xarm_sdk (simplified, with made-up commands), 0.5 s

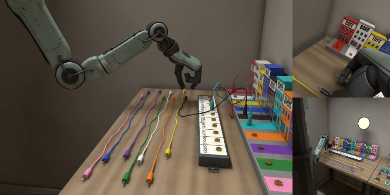R 677 -157 68, 14 21 -97, 83 -56 0, 9, tips 20 36 149, 21 76 150, 8 53 90, -13 48 80. Base. Camera 12 -1022 330, 46 84 -28, 88 -48 -1
arm.set_servo_cartesian([676.7, -156.7, 67.6, 179.9, -14.6, 55.8])
arm.set_gripper_position(65)
arm.move_thumb(19.8, 36.4, 148.8)
arm.move_index(20.7, 76.0, 150.2)
arm.move_middle(8.3, 52.7, 89.7)
arm.move_ring(-13.4, 48.3, 79.6)
base.move(0.0, 0.0, 0.0)

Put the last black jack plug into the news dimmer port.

arm.set_servo_cartesian([678.1, -148.2, 52.5, 180.1, -15.0, 56.2])
arm.set_gripper_position(61)
arm.move_thumb(19.7, 37.4, 148.8)
arm.move_index(20.5, 74.9, 150.1)
arm.move_middle(8.3, 52.9, 89.8)
arm.move_ring(-13.3, 48.3, 79.4)
